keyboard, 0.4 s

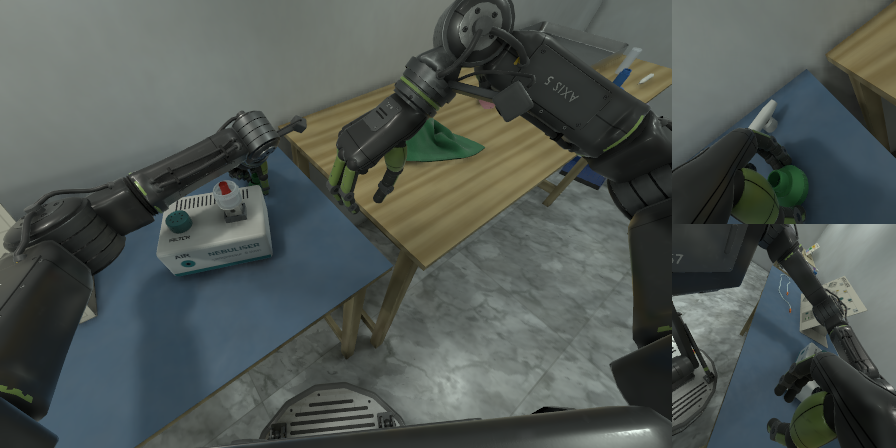R 43 292 278, -2 100 -4, -94 -3 -34, 26, tips 15 26 124, 23 67 125, 6 67 125, -10 40 66, -21 39 60. L -194 475 507, 0 100 0, 64 0 -77, 48, tips 15 -14 125, 24 -77 126, 6 -77 126, -10 -40 66, -21 -39 60. Base. Camera 490, 0 78 62, 100 0 0

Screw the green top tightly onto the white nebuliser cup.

L> f1 x23 thumb 3 -37 -14 index -2 20 -6 middle -1 21 -8 ring 0 0 -3 little 0 0 -2
